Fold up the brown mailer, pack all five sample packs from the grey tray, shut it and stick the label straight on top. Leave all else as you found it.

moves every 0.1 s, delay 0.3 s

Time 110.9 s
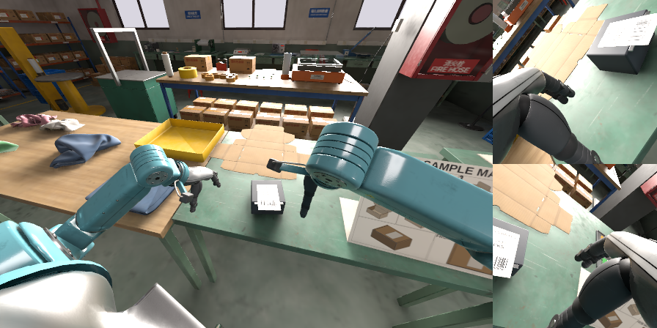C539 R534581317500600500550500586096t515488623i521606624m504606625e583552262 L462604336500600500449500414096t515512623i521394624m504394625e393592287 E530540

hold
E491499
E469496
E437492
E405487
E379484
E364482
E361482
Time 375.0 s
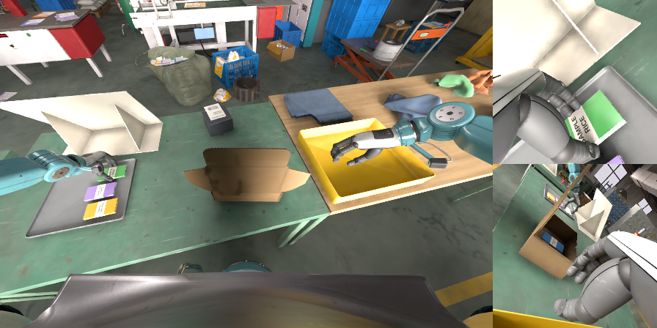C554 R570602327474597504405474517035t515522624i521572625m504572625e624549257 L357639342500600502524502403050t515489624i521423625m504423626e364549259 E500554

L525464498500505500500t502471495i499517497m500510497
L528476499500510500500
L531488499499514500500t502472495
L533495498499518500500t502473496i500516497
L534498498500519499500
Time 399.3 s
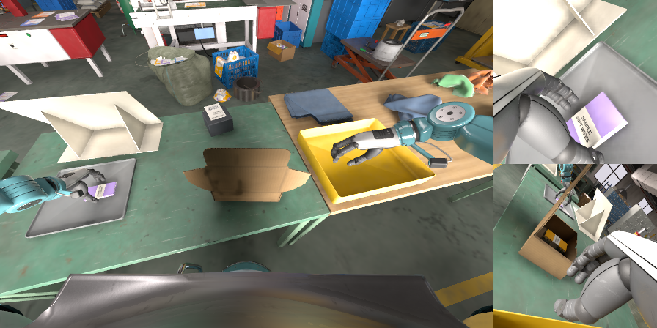C554 R570602327474597505405474517035t515522624i521572625m504572625e624549257 L356638321499600503526503403075t515498624i521408625m504409625e359543241 E500554

hold
Lt500497500i500503500m500503500
Lt500491500i500509500m500508500
Lt500487500i500512500m500512500
Lt500487500i500512500m500512500
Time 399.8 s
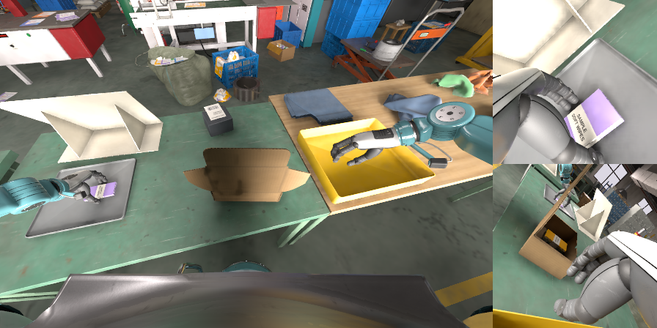C554 R570602327474596505405474517035t515522624i521572625m504572625e624549257 L356640321499600502526502403075t515498624i521408625m504409625e359544242 E500554

Lt500487500i500505500m500505500
Lt501495500i500501500
Lt501488500i500507499m500503499
Lt502473496i499517497m500509498
Lt504458489i499526493m500514496
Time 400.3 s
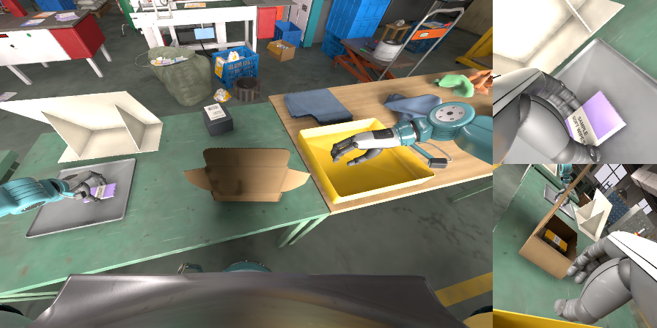C554 R570602327474596505405474517035t515522624i521572625m504572625e624549257 L357640320500600502526502403055t514491624i521421625m504421625e359544242 E500554

Lt504457489
Lt504457488i499526493m500515496
Lt504460490i500525494m500514497
Lt503465492i500522495m500512497
Lt502470494i500518496m500510498
Lt502476496i499514497m500508498
L499499501t501483498i499510499m500505499
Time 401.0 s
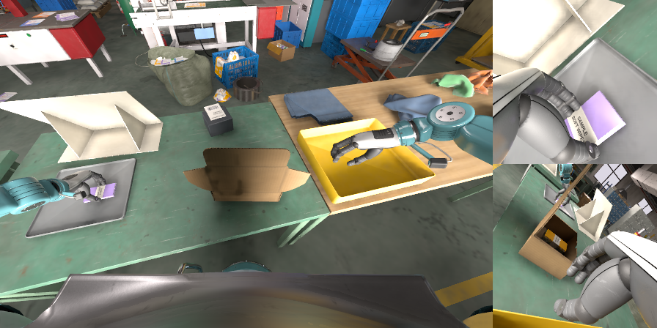C554 R570602327474596505405474517035t515522624i521572625m504572625e624549257 L356640320500600502526502403050t515489624i521424625m504424625e359544242 E500554

L499486501t501485499i500508499
L501470501t501486499
L510458501t501482498i500511498m500506499
L519454501500501500500t501475496i500515497m500508498
L525461502500504500500t502471495i499517496m500510498
L528473503500508500500t502470494i499518496
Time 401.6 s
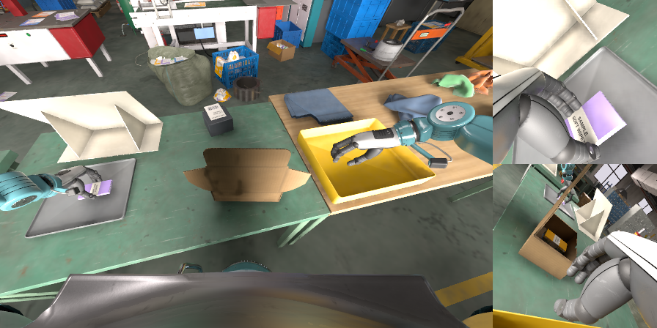C554 R570602327474597504405474517035t515522624i521572625m504572625e624549257 L357631321499600503526503403051t515490624i521424625m504423625e358542239 E500554

L531485505499514500500
L533494506499517500500
L534499506500519499500t502472495i500517496
L533499505500519499500
L533498505500519500500t501475496i500515497m501509498
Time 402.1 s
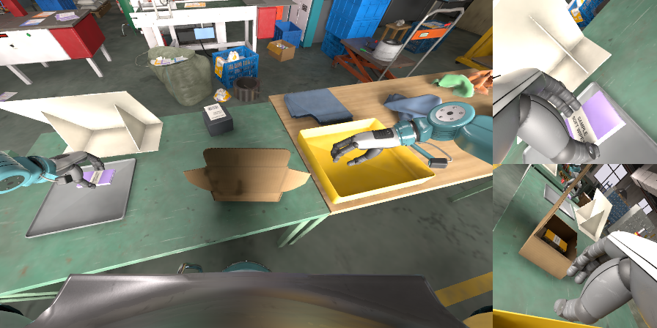C554 R570602327474597505405474518035t515522624i521572625m504572625e624549257 L372616322499600502510502401050t514489624i521424625m504423625e358537233 E500554

L534498505500519500500t501476496m501508498
L534499505499519500500t501477497i500514498
L533498506499518500500
L533498506500518500500t501478497i499513498
L534498505500519500500
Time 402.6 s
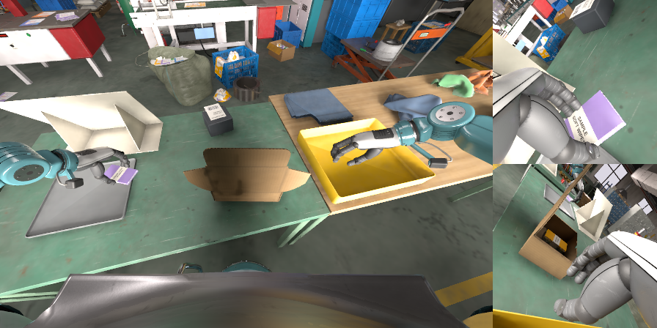C554 R570602327474597504405474517035t515522624i521572625m504572625e624549257 L390615325500600502475502403050t514489624i521424625m505423625e358539238 E500554

L534498505500519500500
L534498506500519500500e505505522
L533499505499519500500
L533498505499519500500t502477497i500514497
L533499505500518499500
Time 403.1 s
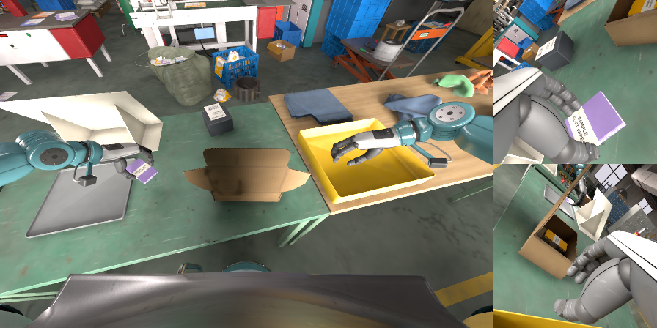C554 R570602327474597504405474517035t515522624i521572625m504572625e624549257 L408614328500600502443501418051t514489624i521424626m505423625e360544247 E500554

L533498506500518499500
L533498506500519500500
L534498505500519500500t502476496
L534498505500518500500
L533498506500518500500
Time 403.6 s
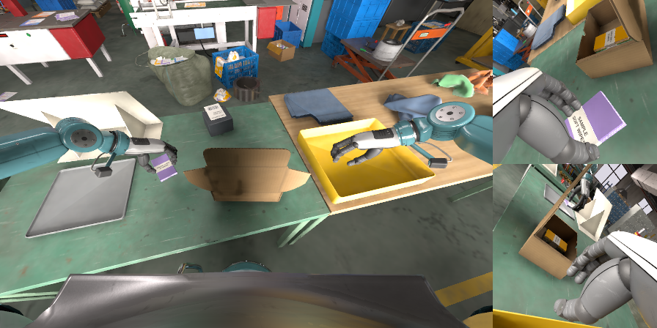C554 R570602327474597505405474517035t515522624i521572625m504572625e624549257 L427613331501600501418501443051t514489624i522424625m505423625e364547261 E500554

L534498506500519500500t503475496i499515497m500509498e520505529
L534498505500519500500t503474496e522503529
L534498505499518500500
L534499505499518500500t502474496
L537501503500515500500
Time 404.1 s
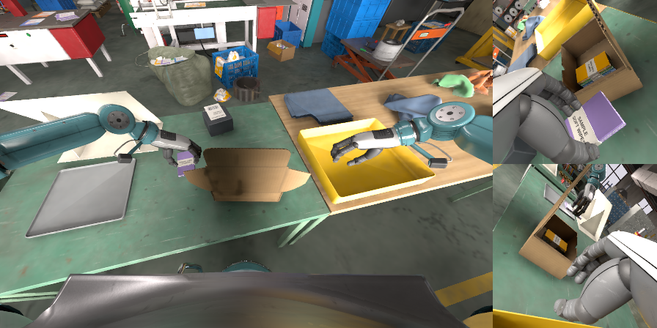C554 R570602327474597504405474517035t515522624i521572625m504572625e624549257 L445612334501600501403501475050t514489624i521424625m505423625e373551276 E500554

L542503500500510500500
L547506497501505500500
L550509495e531504521
L552510494500500500500
L549509495
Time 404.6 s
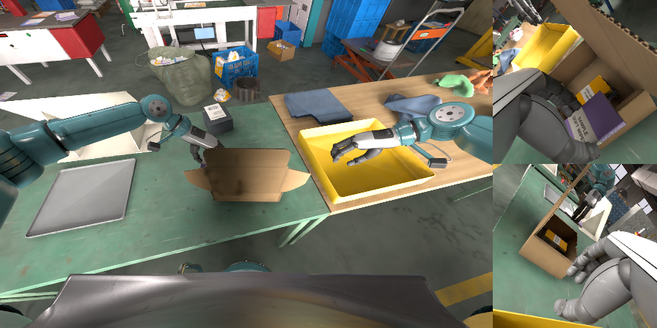C554 R570602327474597504405474517035t515522624i521572625m504572625e624549257 L466613335500600500400500501050t515489624i521424625m505423625e388555290 E500554

L531506497
hold
L500500500
hold
L501503500
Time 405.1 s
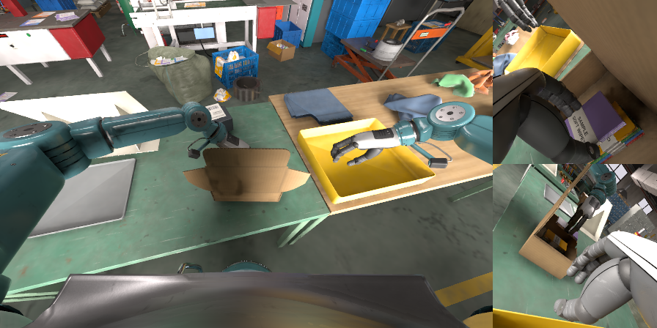C554 R570602327474597504405474517035t515522624i521572625m504572625e624549257 L488617333500600500400500502050t515489624i521424625m505423625e404557299 E500554

L505519498
L508535497
L506534498
L502522499
L500511500e503502500
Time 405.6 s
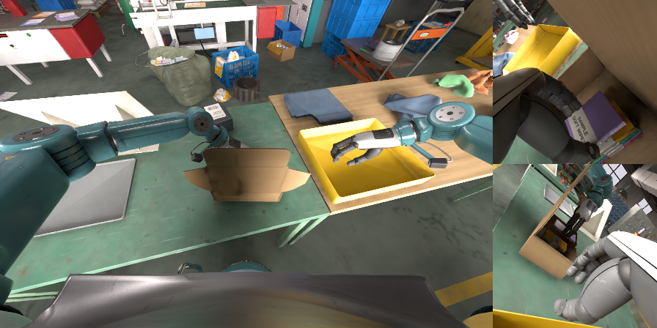C554 R570602327474597505405474517035t515522624i521572625m504572625e624549257 L489623332500600500400500502050t515489624i521424625m505423625e405559299 E500554

hold
L500500500
hold
Lt501480497i500512498m500507498
Lt500493500i500504500m500502500
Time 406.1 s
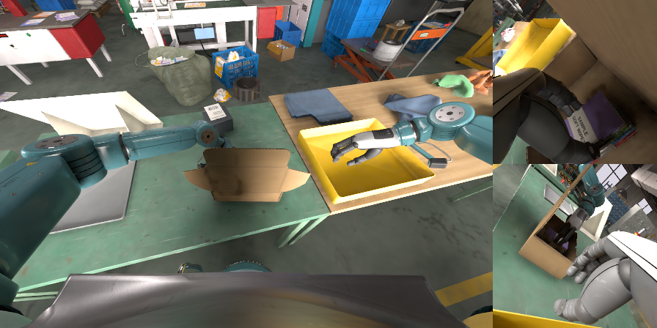C554 R570602327474597505405474517035t515522624i521572625m504572625e624550257 L490631332500600500400500502050t515489624i521424625m505423625e408565298 E500554

Lt500501500i500499500m500499500
Lt500501500i500499500m500499500
Lt500501500i500498500m500498500
Lt500502500i500498500m500498500
Lt500505500i500493500m500493500
Lt500506500i500490500m500490500
Lt500503500m500492500
Lt501500500
hold
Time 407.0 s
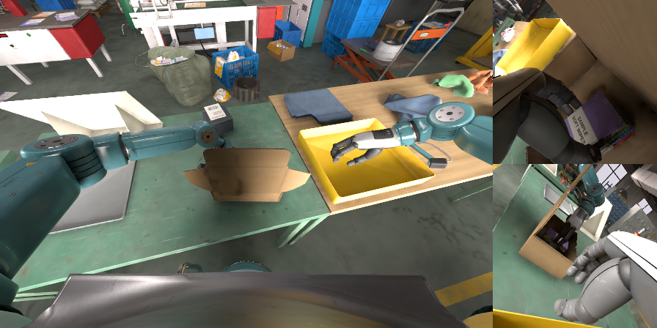C554 R570602327474597504405474517035t515522624i521572625m504572625e624550257 L490631332500600500400500502059t515493624i521420626m505419626e408564298 E500554

hold
L500498500t500499500
L499486501
L496472502
L488466503
L478467505
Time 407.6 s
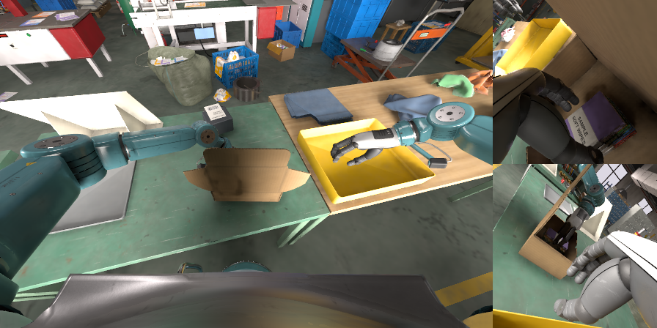C554 R570602327474597504405474517035t515522624i521572625m504572625e624550257 L490631332500600500400500502069t515496624i521412626m504412626e408564298 E500554

L467476506
L458484506
L454488506e472490486
L457490505e475490487
L473494503
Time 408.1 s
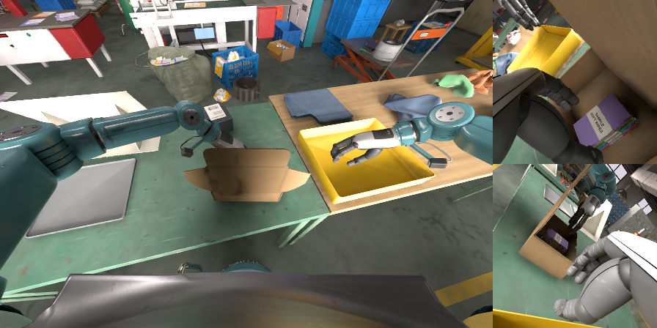C554 R570602327474596505405474517035t515522624i521572625m504572625e624550257 L481615334500600500400500502069t515495624i521412626m504411626e399557297 E500554

L491498501
hold
hold
R496498497496506502500t500502501i500497500m500497500 L484494499500493499500t500497500i500502500m500503500
R492497495492512505500t500503500m500498500 L469488498501485498500t500492500i500508500m500508500
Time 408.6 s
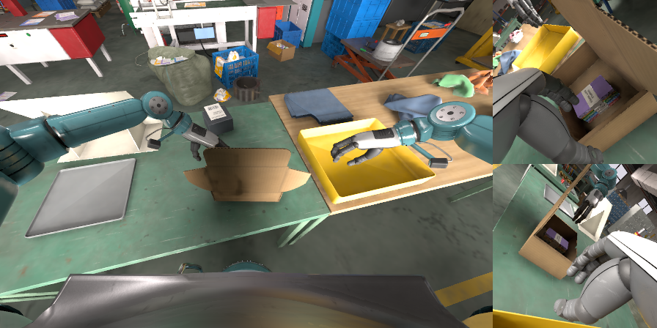C554 R570602327474597505405474517035t515522624i521572625m504572625e624549257 L464611336501600500400501502069t515495624i521412626m504411626e389553291 E500554

R490496493491515506500t501516496i499489497m500494498 L462486497501482497500t500488500i500511500m500512500
R491496493491515506500t500503500i500498500m500499500 L463486497500482497500t500489500i500511500m500512500
R492496494491515506500t501511498i500493499m500496499 L463486498500482497500t500490500i500512500m500512500
R492496494492515506500t499494502i500504502m500501501 L464486497500482496500t500490500i500506500m500506500
R491496493492514506500 L469488495499483496500t500496500i500506500m500505500
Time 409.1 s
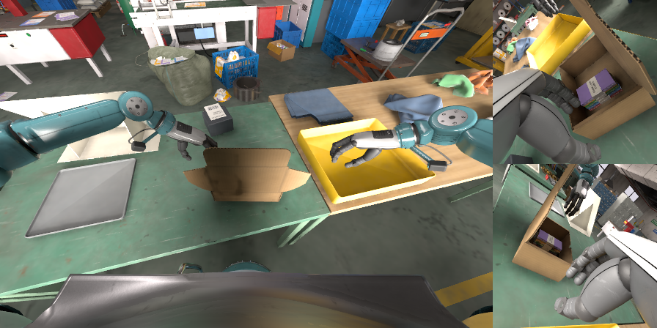C554 R567601325469595500410471534026t515527624i521568625m504569625e626548254 L454607335503600501401503484055t515488624i521418626m505419626e379551283 E500554

R491496493491514506500i500504501 L477489494498484495500t500497500
R491497494491515506500 L488493493495485493500t500498499i500503499m500502499
R491497494491515506500 L497496492493486491500t500489497i499508498m500505498
R492496493491514507500 L501497491493486491500t500499500i500501500m500501500e494493488
R491496493491514507500 L502496490493486491500t500494499i500505499m500502499e494494487
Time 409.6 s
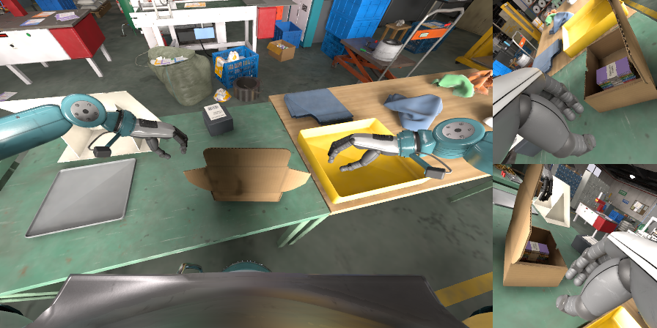C554 R562598321458591494427470561026t515527624i521568626m504568625e628545248 L437599333510599502412510453032t516477625i521430626m505431626e367547267 E500554

R491496493491515506500 L502496490493486491500t500504502i500497501m500498501
R491497493491515505500 L501497490492486490500t500503501
R491497493492514505500 L501497490492487490500i500496501
R491496493491514506500 L501497490493487491500
R491496493491515506500 L502497490493486491500
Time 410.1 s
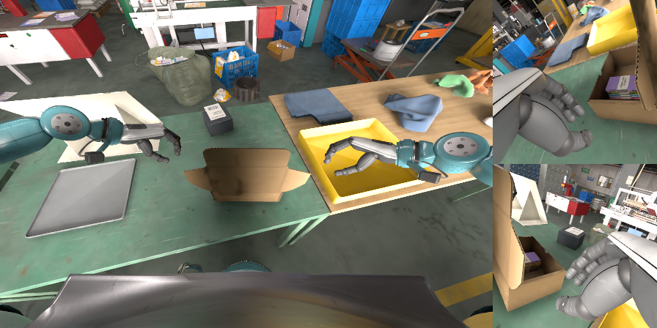C554 R556596317446584493451475583027t515526624i521568626m504568625e629542242 L437597328527596494430515430022t516471623i521436625m505433624e363545259 E500554

R491496493491515506500 L502497489493486491500
R491496492491515507500 L501498489493486491500
R490496492491515507500 L501498490492486490500
R490496492491514506500 L502497490492487490500
R491497494491514506500 L502497489493487491500
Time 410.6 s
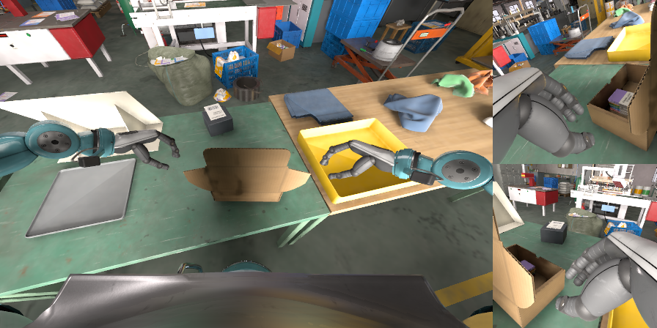C554 R551594314436577496477487597027t515526624i521568626m504568625e629539238 L438595322545589491454515413028t515475624i521432625m505432625e361543251 E500554

R495498497494509504500 L501497489493486491500
L501498489492486491500
L502498489492486491500
L502497490493487491500
L501498493496492494500
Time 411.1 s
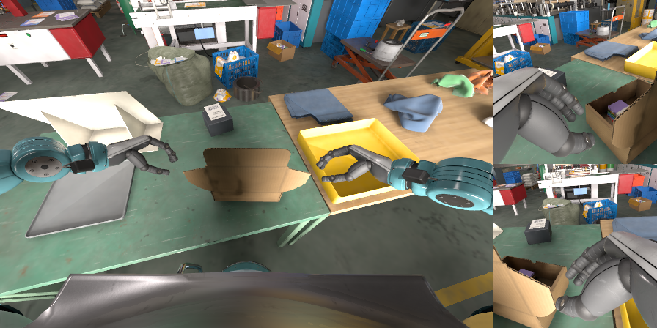C554 R546592310428569501502500600027t515526624i521568626m504568625e630538236 L440593317562578494480508402028t515475624i521432625m505432625e359541243 E500554

L501500498
R500500500
hold
R499500500 L501500500
R491504500500500499500 L509503499
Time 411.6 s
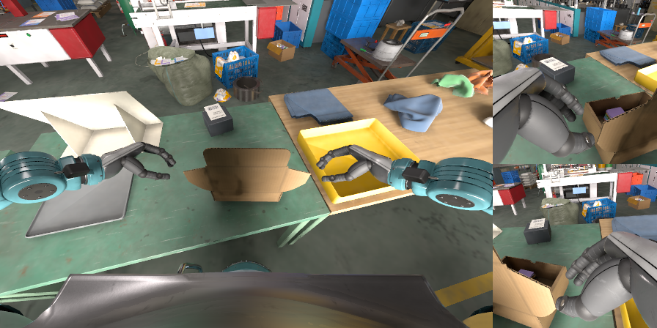C554 R546592310428569501502500600027t515526624i521568626m504568625e630538236 L441592313572569498498500400028t515475624i521432625m505432625e358539238 E500554

R483507500 L518507499500501501500
R480509501500499498500 L522509500500501502500
R480509501 L522509500
R480508500501499499500 L522508499500501501500
R481507500501499499500 L521507499501501502500
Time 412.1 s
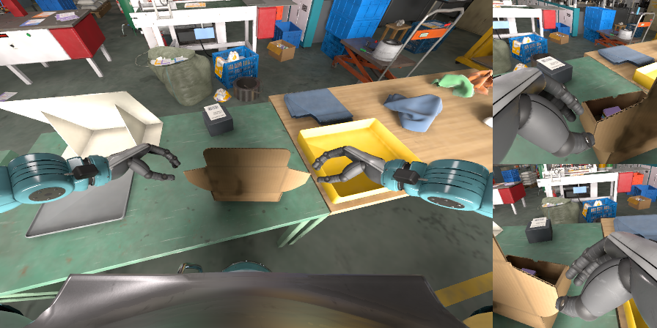C554 R543594310429570501502500600027t515526624i521568626m504568625e629541239 L445594313571570498497500400028t515475624i521432625m505432625e359541241 E500554

R488504501 L513505500
L505502500500500500500
hold
hold
hold
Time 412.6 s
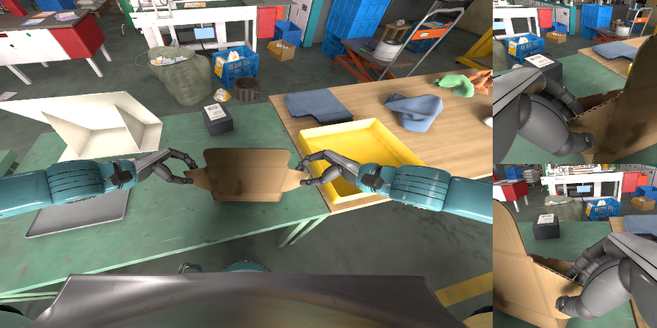C554 R533598311430572500500500600027t515526624i521568626m504568625e627549248 L455598312569572497496500400028t515475624i521432625m505432625e361547250 E500554

hold
R501501500
hold
hold
hold
Rt500506500i500494500m500495500 Lt500494500i500505500m500505500
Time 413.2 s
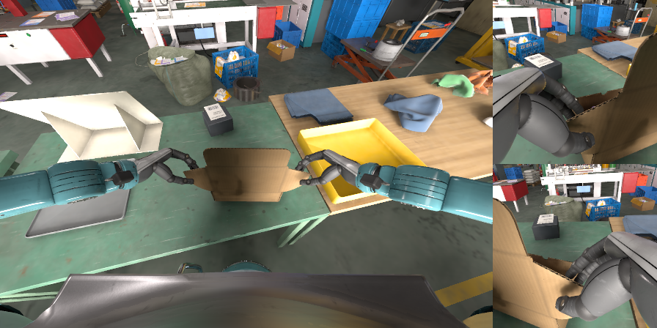C554 R533598311430572500500500600027t515526624i521568626m504568625e627549248 L455598312570572497496500400028t515475624i521432625m505432625e361547251 E500554

hold
Rt500506500i500493500m500495500 Lt500494500i500506500m500505500
Rt500505500i500493500m500495500 Lt500495500i500506500m500505500
Rt500505500i500493500m500495500 Lt500496500i500506500m500505500
Rt500505500i500493500m500495500 Lt500496500i500506500m500505500
Rt500505500i500493499m500495500 Lt500495500i500506500m500505500
Rt500505500i500494499m500495500 Lt500495500i500506500m500505500
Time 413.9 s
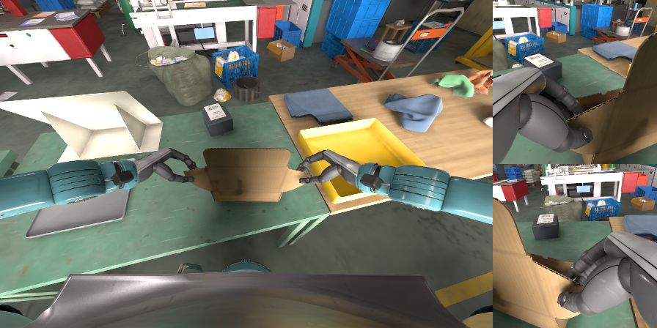C554 R533598311430572500500500600014t515532625i521560626m504562626e627549248 L455598312570572497496500400015t515468625i521438626m505438625e361547251 E500554

Rt500505500m500494500 Lt500495500i500506500m500505500
Rt500502499i500498499m500497499 Lt500499500m500506500
Rt502516494i499489495m500496497 Lt501486494i499510495m500504497
Rt504530485i498480490m500492495 Lt503471486i498519490m500508495
Rt506539477i497473485m500489493 L500500500t505461477i498525485m500510493
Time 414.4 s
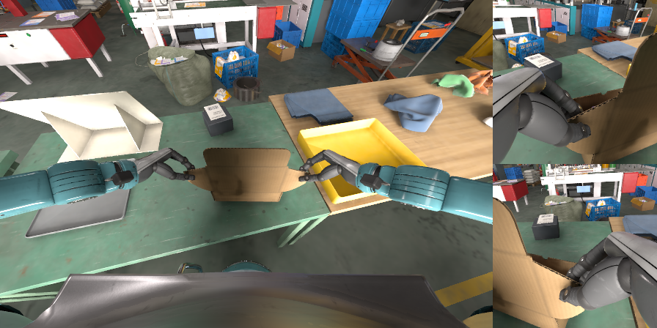C554 R533598311430572500500500600001t515538625i521553626m504554626e627549248 L455598312570572497496500400001t516462625i521446626m505446626e361547251 E500554

Rt505538478 Lt505463479
Ri497473485m501489494 Li497526485m501511493
hold
Rm503489494
hold
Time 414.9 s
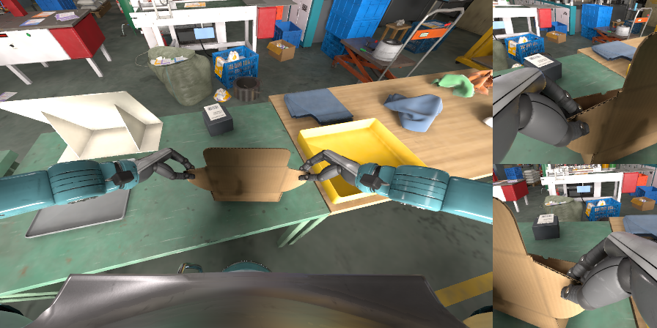C554 R533598311430572500500500600000t515541624i521552625m502553624e627549248 L455598312570572497496500400000t515460624i521448625m503448624e361547251 E500554

hold
hold
R500501504499493498500 L500501504499508501500
R499501508498485497500 L501501509498515502500
R499501511498482498500e496493518 L502500512499517503500e506491521
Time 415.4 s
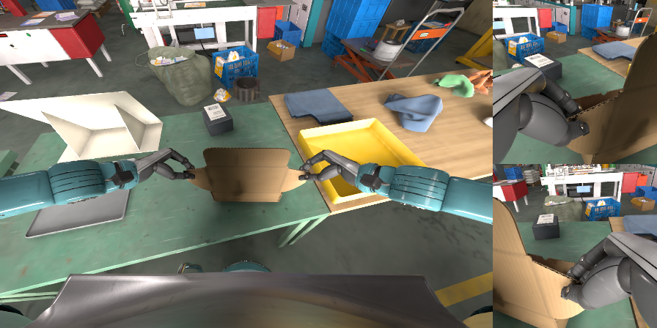C554 R533598311430572500500500600000t515541624i521552625m504553624e627549248 L455598312570572497496500400000t516460624i521448625m505448624e361547251 E500554

R498501511499482498500 L503500511499518503500
R498501511500482497500 L503500511499518502500
R497501510499482498500 L504500510499518502500
R496501510499482498500 L505500510500518502500
R495501510500482498500 L506500509500519502500
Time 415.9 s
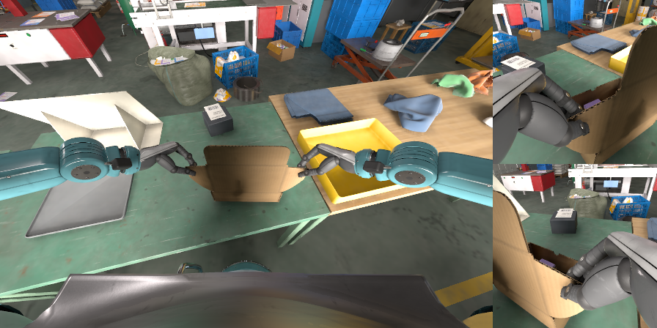C554 R533598314435574483477502597000t515541624i522552625m504552624e626547254 L456598316564574480473498404000t516460624i521448625m505448624e363544258 E500554

R494501509500482498500 L507500509500519502500
R494501509500482498500 L507500508500518501500m500510495
R493501508501481499500 L507501508500518501500
R493502508501481499500e483505525 L507501507500518501500e518503525
R493502508500482499500 L508501507501518501500
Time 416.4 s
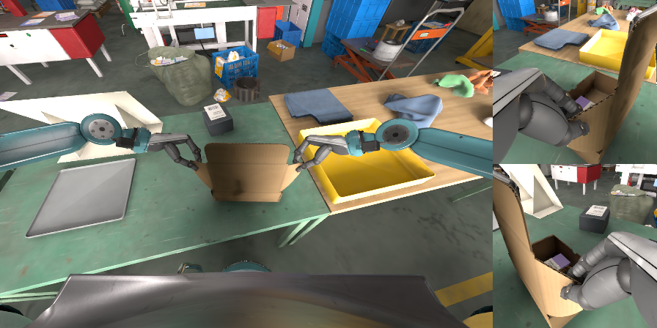C554 R531598319447575462446505584000t515540624i522552625m504552624e620549266 L458598320551576459442495418000t516460624i521449625m505448624e369546271 E500554

R492502507501482499500 L508502507501518501500
R492502506501482499500 L509502506501518501500
R492503506501482499500 L509502506501518500500
R491503506501482500500 L509502505501518500500
R491503505501482500500 L509502504501518500500
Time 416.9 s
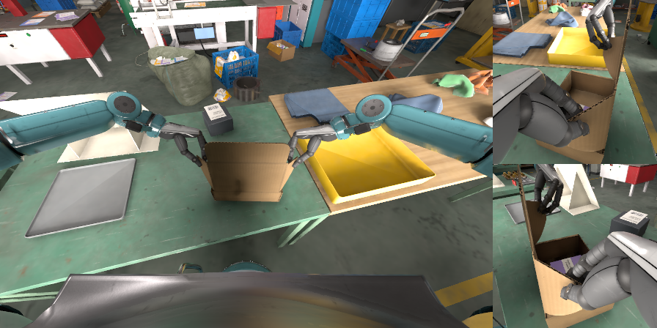C554 R528598322463576447421505561000t515540624i522551625m504552624e611552279 L461598324535576445419495442000t515460624i521449625m503448624e379549283 E500554

R492503504502482500500 L509502504501518500500
R492503504502482501500 L509502503502518499500
R491503503502482501500i497473484m500490494 L509502503502518499500
R491503503502482501500e471498517 L509502503502518499500e531498516
R491504503502482501500 L509502502502518499500
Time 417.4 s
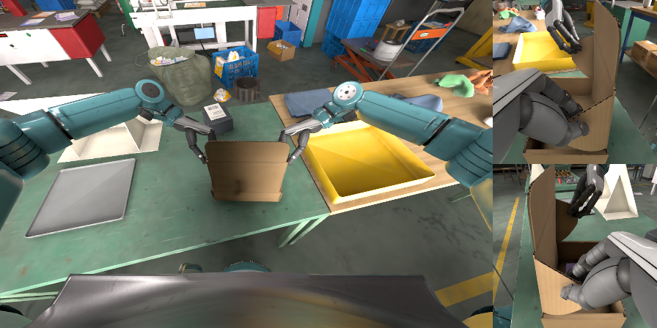C554 R525599325482577438405503532000t515540624i522551625m504553625e598555291 L465599326516577438404497472000t515460624i521449625m503448625e393552294 E500554

R492504502502483501500 L509502501502518498500
R492504501503483502500 L509502501501518498500
R492504501503483502500 L508502501502516498500
R495503501502489501500 L505502500502510499500
hold
